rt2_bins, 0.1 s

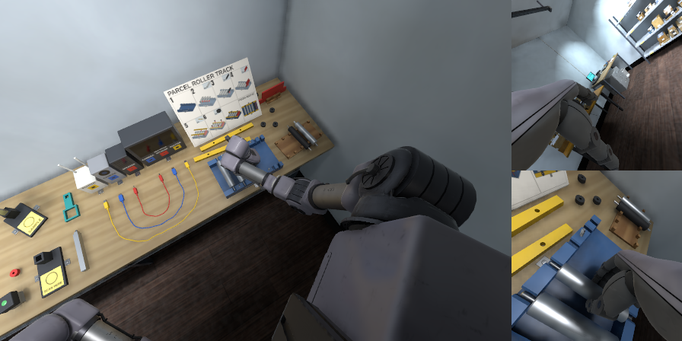R 430 -366 43, 16 30 -94, -46 -82 -34, 26, tips 15 26 124, 22 68 125, 5 68 125, -12 43 56, -28 40 51. L 436 495 297, -26 37 -89, 11 -91 -41, 96, tips 15 12 123, 26 -105 124, 5 -106 125, -16 -106 122, -40 -102 103. Base. Head -60 68. Camera 188 -49 924, 19 -32 -93, -87 -50 0

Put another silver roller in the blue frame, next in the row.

0 128 128 128 128 128 128 221 128 122 130 128 132 129 128 131 128 128 128 128 128 127 128 128 128 128 128 128 128 0 128 128 128 128 128 128 128 128 128 128 128 128 128 128 128 128 128 128 128 128
